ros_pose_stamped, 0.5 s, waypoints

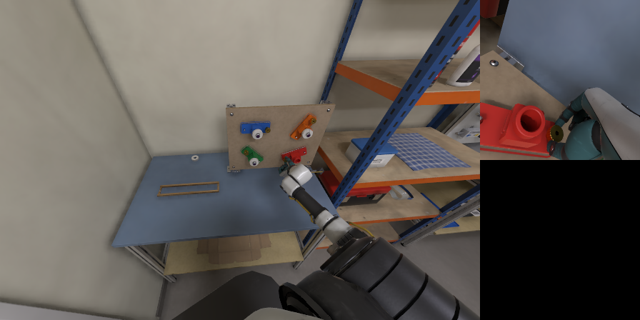R 501 -591 945, 91 -42 -1, -2 -3 -100, 12, tips 14 27 125, 15 63 125, 7 45 75, -9 41 66, -21 39 59. Base. Head -30 42. Camera 65 -47 1544, 64 -37 -67, -50 -87 0
pose: {position: {x: 0.5013, y: -0.5911, z: 0.9450}, orientation: {x: -0.394, y: 0.590, z: -0.601, w: 0.369}}
gripper: {position: 0.0119}
thumb: {thumb_x: 0.0144, thumb_y: 0.0273, thumb_z: 0.1252}
index: {index_x: 0.0151, index_y: 0.0634, index_z: 0.1254}
middle: {middle_x: 0.0068, middle_y: 0.0450, middle_z: 0.0745}
ring: {ring_x: -0.0094, ring_y: 0.0406, ring_z: 0.0657}
little: {little_x: -0.0214, little_y: 0.0393, little_z: 0.0594}
base: {forward: 0.0000, left: 0.0000, turn_left: 0.000}
head: {pan: -0.521, tilt: 0.732}

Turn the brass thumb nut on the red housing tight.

pose: {position: {x: 0.5004, y: -0.5911, z: 0.9451}, orientation: {x: -0.393, y: 0.590, z: -0.601, w: 0.370}}
gripper: {position: 0.0091}
thumb: {thumb_x: -0.0011, thumb_y: 0.0310, thumb_z: 0.1252}
index: {index_x: 0.0315, index_y: 0.0616, index_z: 0.1255}
ring: {ring_x: -0.0094, ring_y: 0.0406, ring_z: 0.0658}
little: {little_x: -0.0212, little_y: 0.0393, little_z: 0.0595}
